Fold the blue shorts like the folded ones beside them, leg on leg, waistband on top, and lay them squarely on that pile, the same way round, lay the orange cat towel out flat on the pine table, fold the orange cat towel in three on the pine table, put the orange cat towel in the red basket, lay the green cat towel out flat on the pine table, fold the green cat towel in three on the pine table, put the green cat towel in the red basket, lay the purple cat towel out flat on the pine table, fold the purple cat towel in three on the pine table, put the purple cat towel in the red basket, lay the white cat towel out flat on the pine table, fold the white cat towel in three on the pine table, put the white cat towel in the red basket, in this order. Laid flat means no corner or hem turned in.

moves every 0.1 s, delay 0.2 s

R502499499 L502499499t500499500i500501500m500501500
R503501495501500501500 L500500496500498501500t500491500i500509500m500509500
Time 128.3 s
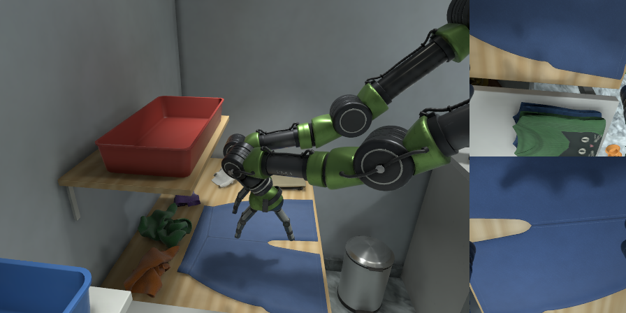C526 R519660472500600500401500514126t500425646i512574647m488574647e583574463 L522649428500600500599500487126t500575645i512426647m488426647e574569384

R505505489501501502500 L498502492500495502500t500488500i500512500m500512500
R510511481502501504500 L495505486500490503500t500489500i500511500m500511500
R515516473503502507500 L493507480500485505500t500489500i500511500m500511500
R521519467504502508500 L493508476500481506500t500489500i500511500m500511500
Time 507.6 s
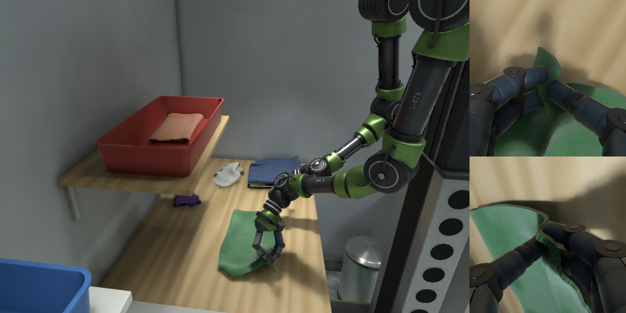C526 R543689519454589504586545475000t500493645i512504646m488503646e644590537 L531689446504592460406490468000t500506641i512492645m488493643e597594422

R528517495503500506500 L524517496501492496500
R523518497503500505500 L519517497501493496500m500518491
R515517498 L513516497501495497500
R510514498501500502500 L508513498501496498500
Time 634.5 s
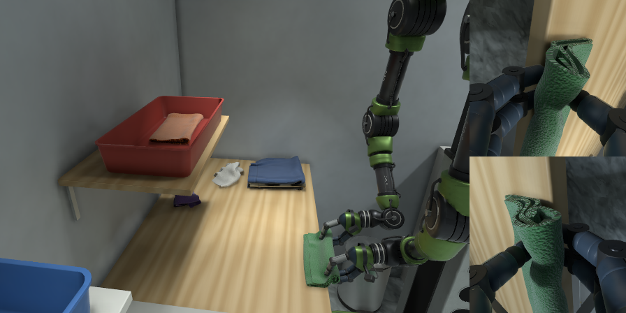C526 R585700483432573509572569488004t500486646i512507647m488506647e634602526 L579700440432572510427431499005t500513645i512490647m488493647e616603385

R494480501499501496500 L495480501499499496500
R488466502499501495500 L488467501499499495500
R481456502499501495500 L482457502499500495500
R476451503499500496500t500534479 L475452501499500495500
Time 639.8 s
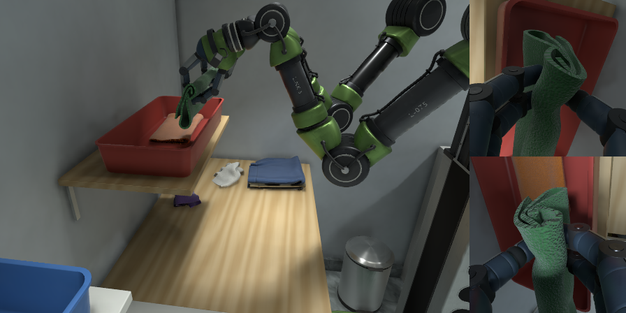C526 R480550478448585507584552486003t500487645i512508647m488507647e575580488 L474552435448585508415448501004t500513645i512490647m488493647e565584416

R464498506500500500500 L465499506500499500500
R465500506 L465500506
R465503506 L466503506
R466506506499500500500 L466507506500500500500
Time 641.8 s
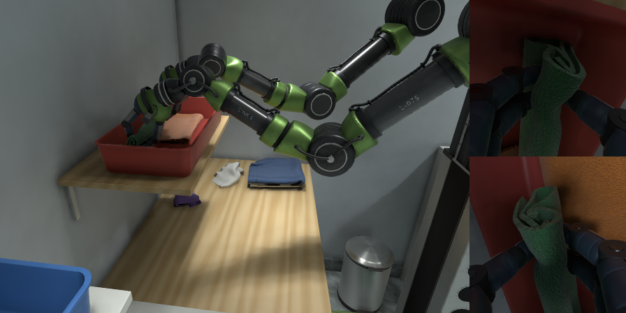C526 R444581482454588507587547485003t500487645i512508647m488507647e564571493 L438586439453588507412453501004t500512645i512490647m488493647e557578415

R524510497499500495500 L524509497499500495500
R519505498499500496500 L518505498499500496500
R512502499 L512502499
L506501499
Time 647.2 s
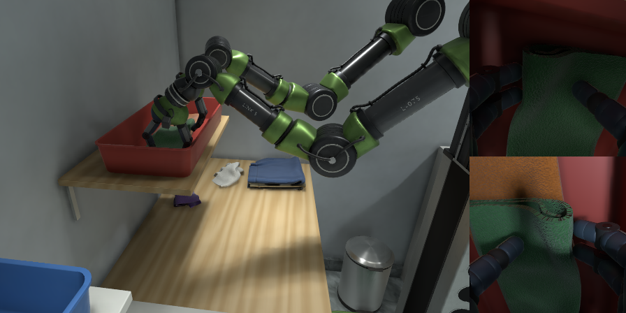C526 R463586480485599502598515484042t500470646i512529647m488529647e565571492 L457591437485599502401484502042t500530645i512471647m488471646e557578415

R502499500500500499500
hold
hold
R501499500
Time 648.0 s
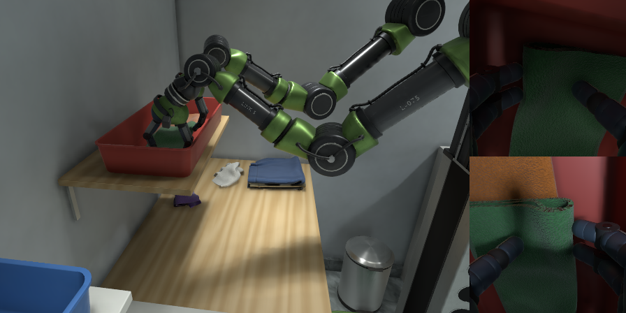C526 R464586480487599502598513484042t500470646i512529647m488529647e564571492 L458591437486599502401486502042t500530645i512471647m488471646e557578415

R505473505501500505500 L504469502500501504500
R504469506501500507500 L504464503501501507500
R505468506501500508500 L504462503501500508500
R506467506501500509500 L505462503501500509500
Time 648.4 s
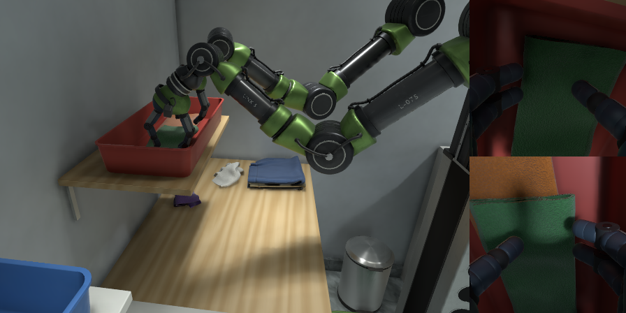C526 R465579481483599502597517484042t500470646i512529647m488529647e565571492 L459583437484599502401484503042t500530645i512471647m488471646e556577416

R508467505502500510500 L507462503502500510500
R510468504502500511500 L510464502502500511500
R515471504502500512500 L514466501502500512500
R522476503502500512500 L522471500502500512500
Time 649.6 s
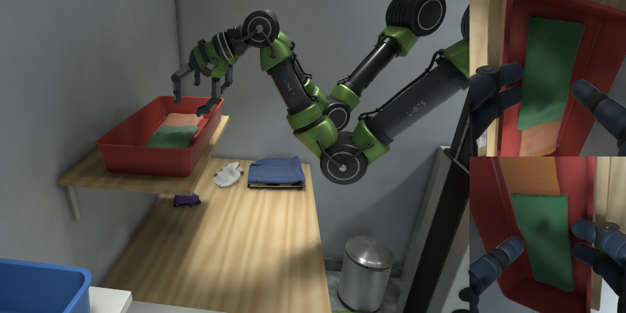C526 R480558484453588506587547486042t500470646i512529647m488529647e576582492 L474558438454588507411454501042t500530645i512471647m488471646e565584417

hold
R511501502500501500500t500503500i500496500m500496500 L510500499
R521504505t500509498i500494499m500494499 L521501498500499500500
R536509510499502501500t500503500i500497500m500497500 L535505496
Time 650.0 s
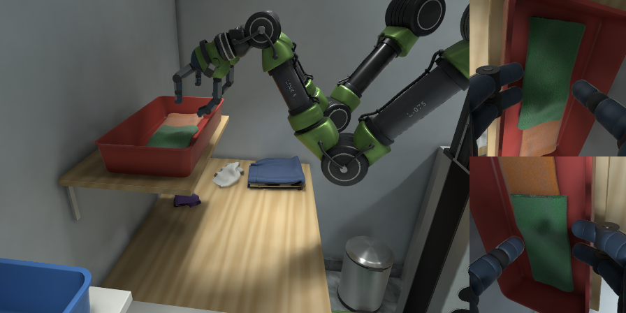C526 R481558484453588507587547485042t500470646i512529647m488529647e577583492 L474558437454588507412453501042t500530645i512471647m488471646e566585417

R546512514499502501500t500510497i500493498m500493498 L545508494500499501500
R550518519499502501500t500498501i500500501m500500501 L551513493501499501500
R548522523499503500500 L552517493501498501500
R540528528498503500500i500503501m500503501 L551524492
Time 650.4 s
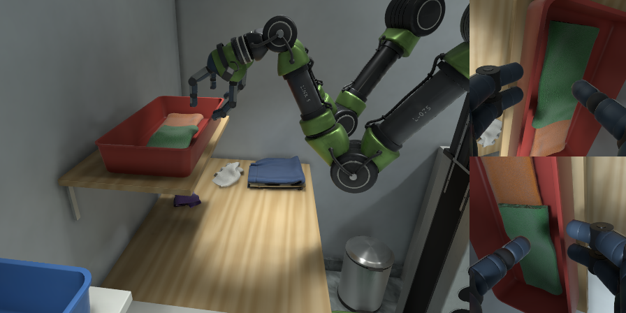C526 R494562488452588507586548483027t500479644i512523646m488523646e587590495 L488561436453588507412452500042t500530645i512471647m488471646e576591415

R532533532498504500500 L549528493501498500500
R525538535498504500500 L545534492501498499500
R522540536498504500500 L542537491501498499500
R519542535498504500500 L538541490501498499500
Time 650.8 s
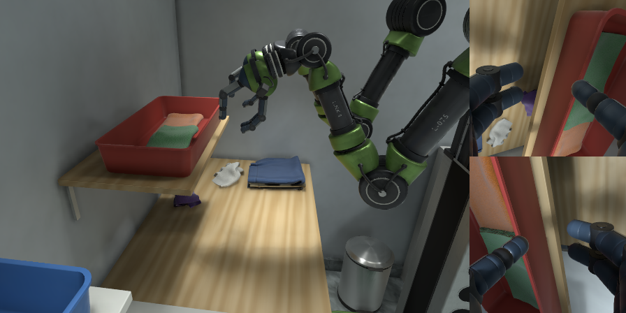C526 R505571497452588507585548479034t500474646i512525647m488525647e599597500 L503568434452587507412452498042t500530645i512471647m488471646e588598412

R517544534498504499500 L535543490501498500500
R515545533498504499500 L531545490501498500500
R513546532498504500500 L528547490
R511546532499504500500 L524548490500498500500
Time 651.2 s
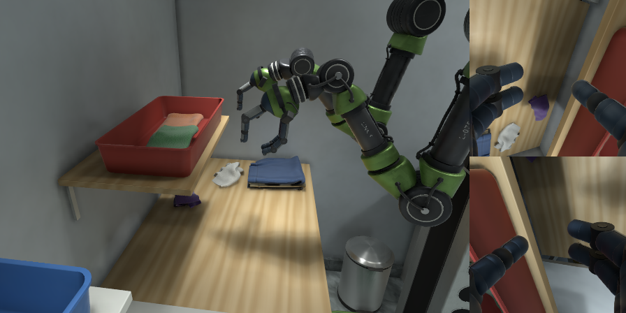C526 R512588511453588506584547473034t500474646i512526647m488526647e619603507 L517584430452588507412452494042t500530645i512471647m488471646e615604401

R510546532499503500500 L521548490
R509543530499503500500 L518545491501498500500
R508539526 L515541492
R505531520499502500500 L511532494
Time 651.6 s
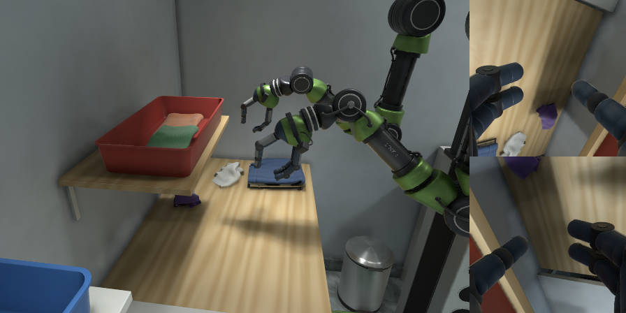C526 R515602520454588507583546470035t500474646i512526647m488526647e629604508 L523599427452588506412453493042t500530645i512471647m488471646e629604394

R504522515 L508524496
R502513509 L505513497
hold
hold
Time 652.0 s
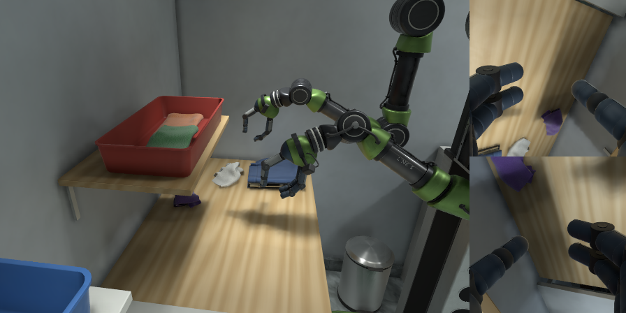C526 R516612527454589506583545467035t500474646i512526647m488526647e635604508 L527610425452588506412453492042t500530645i512471647m488471646e640601388

L501500500
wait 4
R501499499
hold
hold
hold
R501500499 L502501500
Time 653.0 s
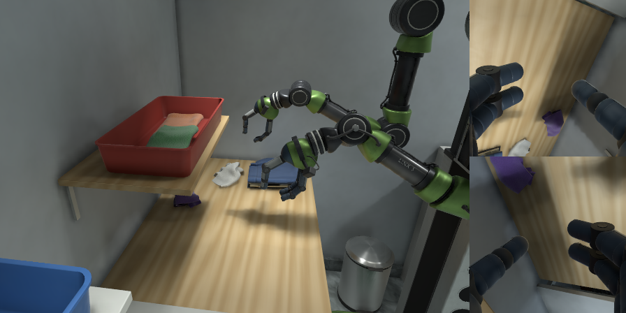C526 R516613528454588506583546467035t500474646i512526647m488526647e636604507 L527611425452588506412453492042t500530645i512471647m488471646e641601388

R501504500e500505500 L502504500e500505500
R502510500e500511500 L502510500e500511500
R502517500e500518500 L501516499e499518500
R501522500e501523500 L501522499e500523500
R501528499e501525500 L501528499e501525500
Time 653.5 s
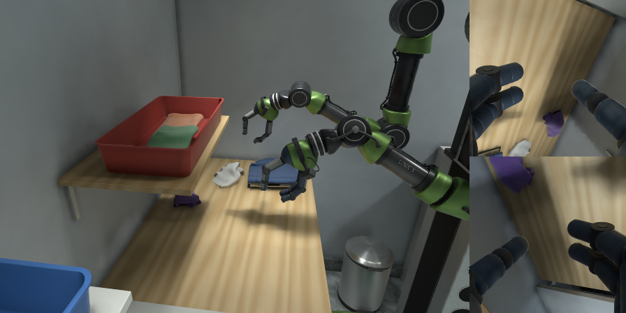C526 R516616528454588506583546467035t500474646i512526647m488526647e636607507 L527613425452588506412453492042t500530645i512471647m488471646e641604388

R501531499e503526500 L501532500e502526499
R501530499e502526500 L501530500e501526499
R501527500e501526500 L501528500e500526500
R501526500e501526500 L501526500e500526500
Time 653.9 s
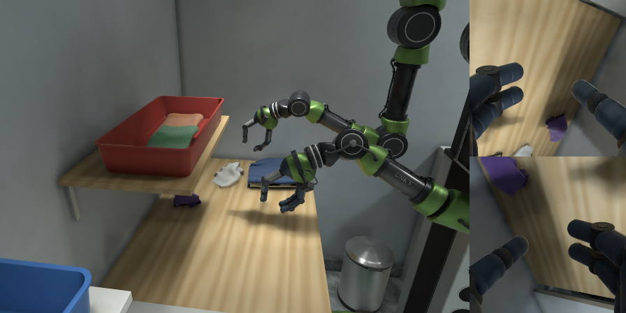C526 R516624527454589506583545467035t500474646i512526647m488526647e636614507 L527621425452588506412453492042t500530645i512471647m488471646e642610388

R502524500e500526500 L501525500e500526500
R502525500e500526500 L501525500e500526500
R501524500e500526500 L502524500e500526500
R501525500e500526500 L502525500e500526500
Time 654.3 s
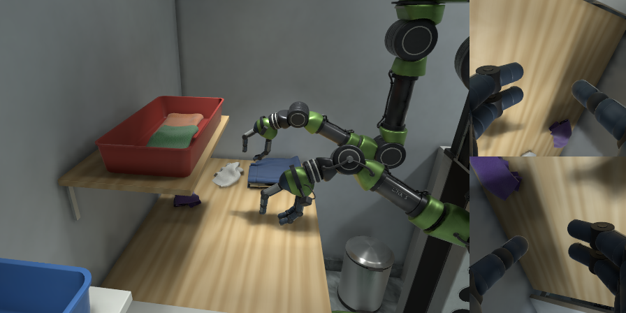C526 R516635527454588506583546467035t500474646i512526647m488526647e637625507 L527632425452588506412453492042t500530645i512471647m488471646e642622387

R501526500e500526500 L501525499e500526500
R501525500e500526500 L501525499e500526500
R501525500e500526500 L501525499e500526500
R501524500e500526500 L501525500e499526500
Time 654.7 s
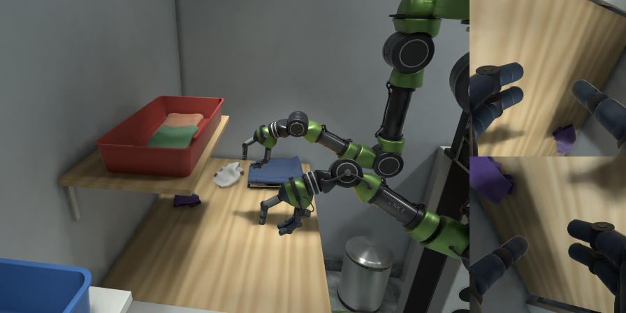C526 R516642528454588506583546467035t500474646i512526647m488526647e636631507 L527640425452588506412453492042t500530645i512471647m488471646e642628387

R501524499e500526500 L501525500e499526500
R501525499e500526500 L501525500e499526500
R501525499e500526500 L501525500e499526500
R501525500e500526500 L501525500e500526500
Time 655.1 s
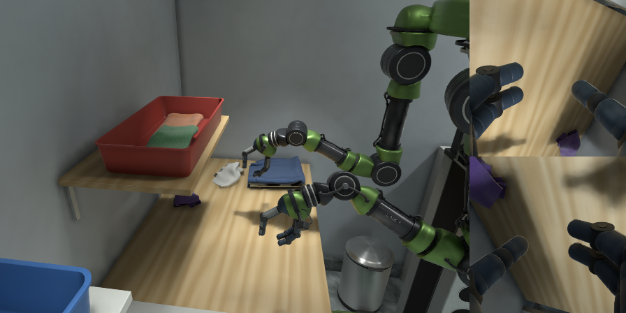C526 R516651528454588506583546467035t500474646i512526647m488526647e636640507 L527649425452588506412453491042t500530645i512471647m488471646e642637387

R501525500e500526500 L501525500e500526500
R501523500e500526500 L501523500e499526500
R501519500e498526500 L501519500e498527501
R501513500e498521500 L501513500e497521501
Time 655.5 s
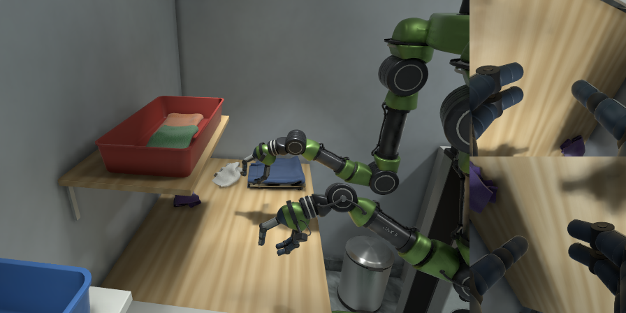C526 R516660527454588506583546467035t500474646i512526647m488526647e636649507 L527657425452588506412453492042t500530645i512471647m488471646e642646387

hold
hold
hold
hold
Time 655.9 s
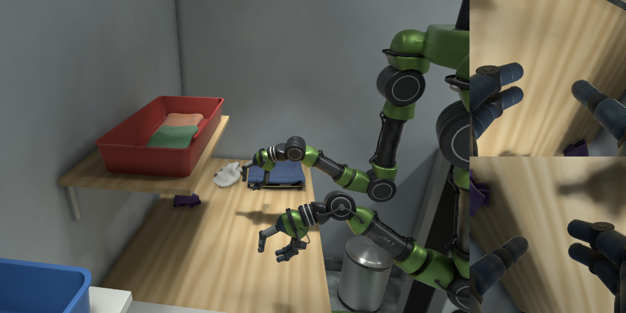C526 R516665527454588506583546467035t500474646i512526647m488526647e636656507 L527663425452588506412453491042t500530645i512471647m488471646e641654388

B501499500
B506493500
L501500500 B515481500
B524469500
B530462501
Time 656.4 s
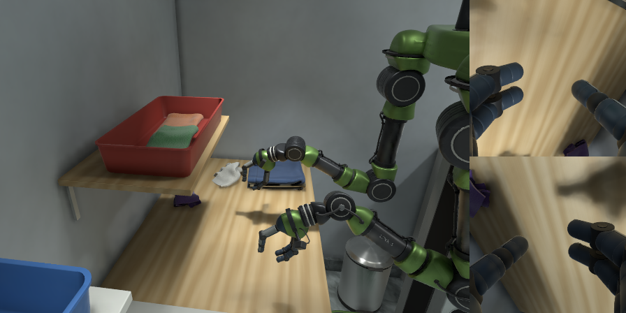C526 R516665528454588507583546467035t500474646i512526647m488526647e635656509 L527663426452588507412453491042t500530645i512471647m488471646e640654389

B532461501
B529465500
B520474500
B509488500
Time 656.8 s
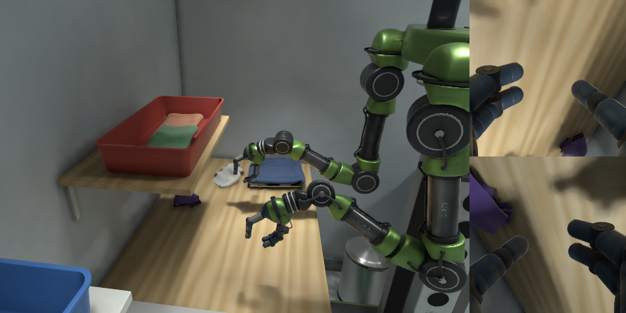C526 R505666545454589506583545467035t500474646i512526647m488526647e625657525 L516663443452588506412453492042t500530645i512471647m488471646e631654405

R505496494
hold
hold
hold
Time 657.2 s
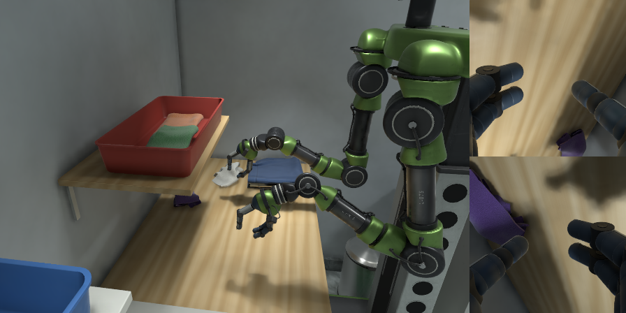C526 R501666553454589506583545467035t500474646i512526647m488526647e621656533 L512663451452588506412453492042t500530645i512471647m488471646e627653413

hold
hold
hold
hold
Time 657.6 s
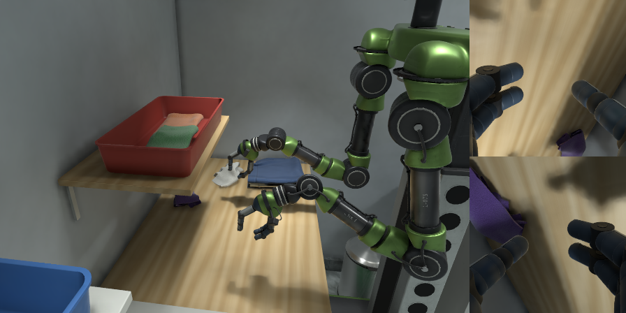C526 R501666552454589506583545467035t500474646i512526647m488526647e621657532 L512663450452588506412453491042t500530645i512471647m488471646e626654412

hold
hold
hold
hold
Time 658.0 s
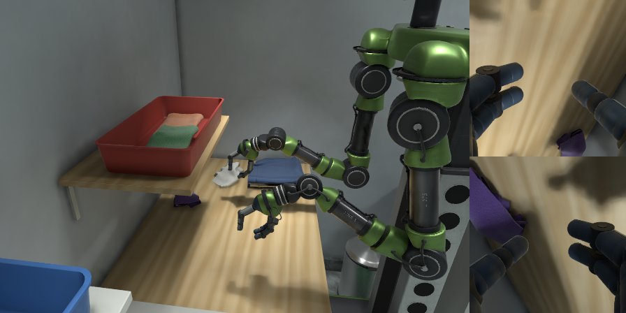C526 R501666552454588506583546467035t500474646i512526647m488526647e621656532 L512663450452588506412453491042t500530645i512471647m488471646e626653413

R501501500 L501501500
R501505500e500506500 L501506500e500506500
R501514500e500515500 L501514500e500515500
R501523500e501523500 L501523500e501522500
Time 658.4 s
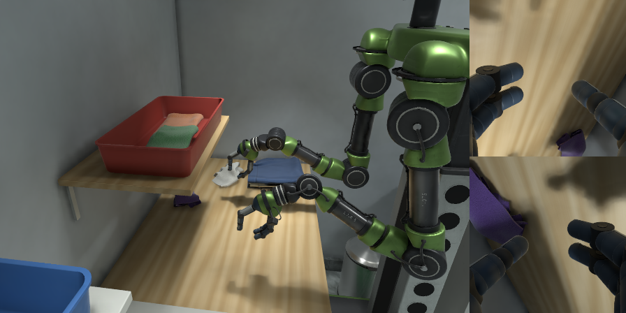C526 R501666552454588506583546467035t500474646i512526647m488526647e621657532 L512663450452588506412453491042t500530645i512471647m488471646e626653413

R501530500e502526500 L501530500e502525499
R501531500e502526500 L501531499e502526499
R501529499e501526500 L501529499e501526499
R501526499e500526500 L501526499e500526500
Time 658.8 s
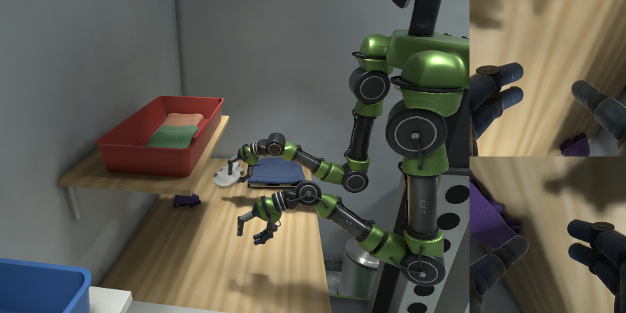C526 R501673552454589506583545467035t500474646i512526647m488526647e621663532 L512670450452588506412453491042t500530645i512471647m488471646e627659412

R501524499e500526500 L501524500e500526500
R501523500e500526500 L501523500e499526500
R501519500e498526500 L501519500e498527501
Re497519500 L501512500e498520501
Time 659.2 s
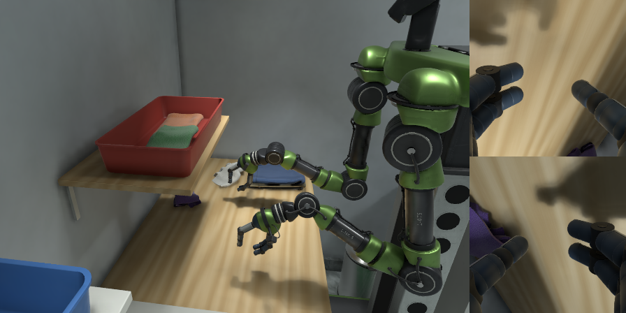C526 R501683552454588506583546467035t500474646i512526647m488526647e621672532 L512680450452588506412453491042t500530645i512471647m488471646e627668412

R501504500
hold
hold
R500498502500501501500 L499500502502497500500t500497500i500504500m500503500
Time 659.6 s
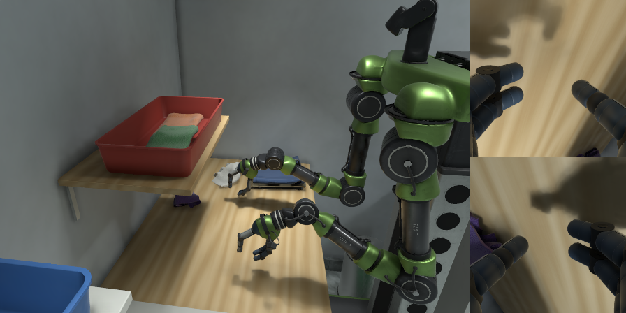C526 R501687552454588506583546467035t500474646i512526647m488526647e621679532 L512685450452588506412453491042t500530645i512471647m488471646e626676413

R498495505500502501500 L496499505505493500500t500496499i500504499
R495491509500503502500 L492497510509489500500t500486496i500512497m500511498
R493488513500504503500 L490497513512485499500t500496499i500504499m500503499
R492486515500504504500 L488497516514483499500t500487496i500511497m500511497
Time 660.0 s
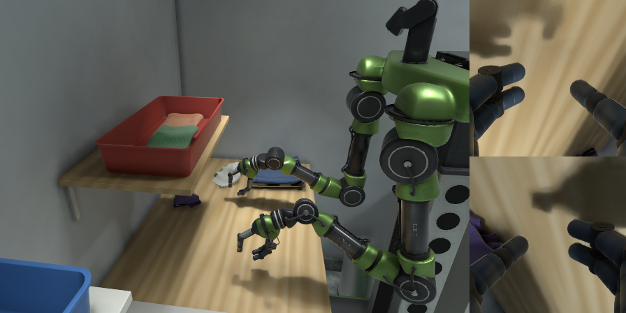C526 R501687553453588507582546467035t500474646i512526647m488526647e620679532 L512685451452587507413453488038t500528645i512473647m488473646e625676413

R492486517500504504500 L488497518514481499500t500506503i500496502m500496502
R492487517500505504500 L488497519514481499500m500496502
R491488517500505504500 L488497520514481500500t500509503m500494502
R491490518500505504500 L488498521515482500500
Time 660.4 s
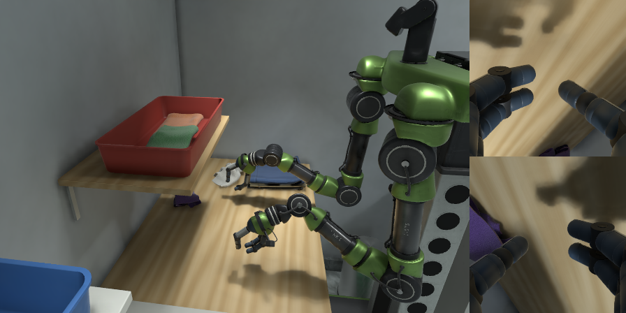C526 R498683558450586509579549463035t500474646i512526647m488526647e617678533 L507684456451587511417458465020t500518643i512481644m488481645e618677416

R490492519500504504500 L488498522515482499500
R490494519501504504500 L488499523515482498500
R489496520501504504500 L488499523515482498500
R488497522501504504500 L488499523515482498500
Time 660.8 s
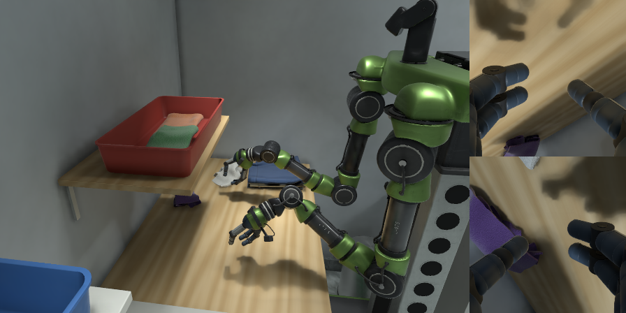C526 R494679564447584511574552458035t500474646i512526647m488526647e613678534 L503684463449585515427466441035t500527646i512475647m488475647e609678421

R486497523501504504500 L489499523515483497500
R486498525502503503500 L489499524516483496500
R485498526502503503500 L489500526516484496500
R485498526502503503500 L489500527517484496500
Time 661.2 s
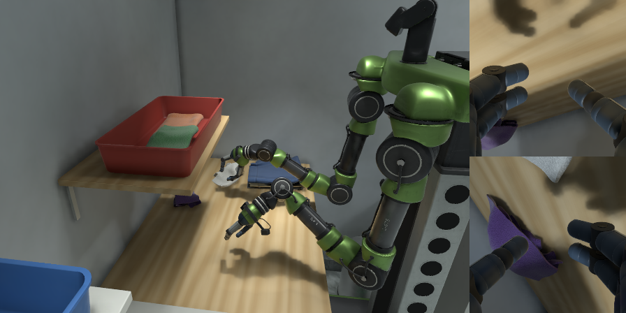C526 R490678571444582514570556456035t500474646i512526647m488526647e609678535 L498683471447583519441481422035t500527646i512475647m488475647e600678427

R484498526502503503500 L490500527517484496500
R485498525502503503500 L490500528517484495500
R485498525502503503500 L490501528516485495500
R487498523502503503500 L490501530516485495500
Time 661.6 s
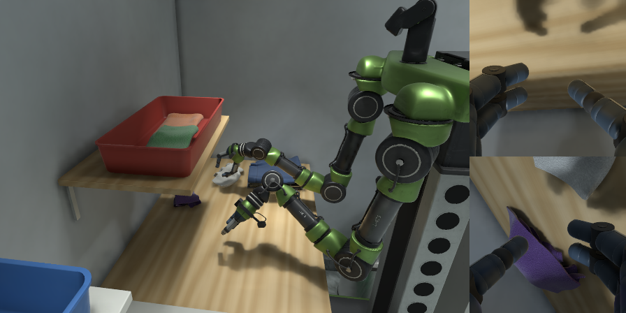C526 R484678580442580518567559454035t500474646i512526647m488526647e604677538 L494684480447581525457500410035t500527646i512475647m488475647e592677434

R488498520502503503500 L490501530517485495500
R491499516502503503500 L489500530517484495500
R492499513502503503500 L489501529517484495500
R495499509502503502500 L489501529517485494500
